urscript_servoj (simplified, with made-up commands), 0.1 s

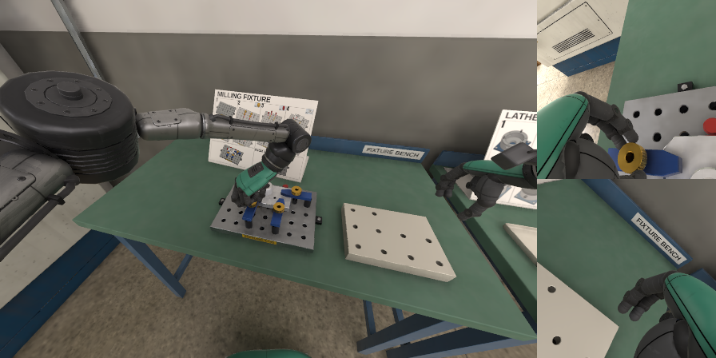R joints 136 113 -114 132 69 -78 30, 380 -418 176, -1 0 -100, 99 -17 -1, 50, tips 15 15 124, 24 79 125, 6 79 125, -10 40 66, -22 39 60. L joints 108 1 -115 71 103 -108 169, 479 35 89, 1 0 -100, 26 -97 0, 29, tips 15 -24 124, 24 -67 125, 7 -68 125, -10 -40 66, -21 -39 60. Torso joints 270. Base. Head -2 35. Camera 130 -3 472, 75 -2 -66, -3 -100 0
right: servoj([2.3700, 1.9731, -1.9954, 2.2990, 1.2046, -1.3609, 0.5264])
right: rq_move(123)
right: set_thumb([0.015, 0.015, 0.124])
right: set_index([0.024, 0.079, 0.125])
right: set_middle([0.006, 0.079, 0.125])
right: set_ring([-0.010, 0.040, 0.066])
right: set_little([-0.022, 0.039, 0.060])
left: servoj([1.8767, 0.0224, -2.0007, 1.2409, 1.7932, -1.8821, 2.9531])
left: rq_move(179)
left: set_thumb([0.015, -0.024, 0.124])
left: set_index([0.024, -0.067, 0.125])
left: set_middle([0.007, -0.068, 0.125])
left: set_ring([-0.010, -0.040, 0.066])
left: set_little([-0.021, -0.039, 0.060])
set_torso([0.270])
set_base([0.000, 0.000, 0.0000])
set_head([-0.0282, 0.6187])

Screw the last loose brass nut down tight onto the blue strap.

right: servoj([2.3705, 1.9734, -1.9944, 2.2999, 1.2049, -1.3619, 0.5266])
right: set_thumb([0.015, 0.014, 0.125])
right: set_index([0.025, 0.080, 0.125])
right: set_ring([-0.010, 0.040, 0.065])
right: set_little([-0.021, 0.039, 0.060])
left: servoj([1.9248, 0.0671, -2.0171, 1.4044, 1.6732, -1.8066, 2.7730])
left: rq_move(224)
left: set_thumb([0.015, -0.025, 0.124])
left: set_index([0.024, -0.062, 0.125])
left: set_middle([0.007, -0.066, 0.125])
set_base([0.000, 0.000, 0.0001])
